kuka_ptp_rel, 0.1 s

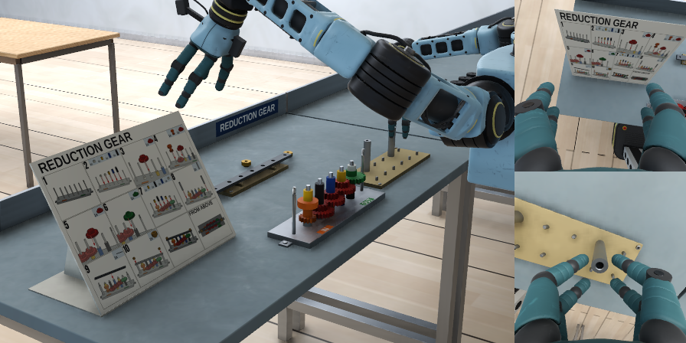R joints 101 64 -115 73 99 -77 77, 514 -463 85, 0 0 -100, 34 -94 0, 28, tips 19 -22 131, 19 22 131, -19 22 131, -19 -22 131. L joints -7 112 33 90 -76 87 -71, 487 464 402, 47 6 -88, 13 -99 0, 112, tips 19 66 131, 19 -66 131, -19 -66 131, -19 66 131. Torso joints 706. Base. Camera -375 1531 733, 53 -78 -34, -83 -56 0

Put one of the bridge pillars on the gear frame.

R: PTP_REL {A1 -0.08, A2 -0.02, A3 0.01, A4 -0.03, A5 0.00, A6 0.07, A7 0.00}
R: GRIP(20.8)
R: SET_thumb({thumb_x 0.0, thumb_y 1.1, thumb_z -1.0})
R: SET_index({index_x 0.0, index_y -2.9, index_z -1.4})
R: SET_middle({middle_x 0.0, middle_y -2.9, middle_z -1.4})
R: SET_ring({ring_x 0.0, ring_y 2.9, ring_z -1.4})
